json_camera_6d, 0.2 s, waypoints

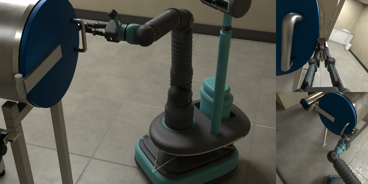R -195 -249 1654, -95 -17 26, 28 -81 51, 9. Camera 1766, -1 -83 -56
{"arm": {"position": [-0.195, -0.249, 1.654], "rotation": [-0.122, -0.563, -0.817, 0.285, -0.809, 0.515], "gripper": 0.009}}

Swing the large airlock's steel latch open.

{"arm": {"position": [-0.195, -0.247, 1.656], "rotation": [-0.037, -0.788, -0.614, 0.300, -0.595, 0.745], "gripper": 0.000}}
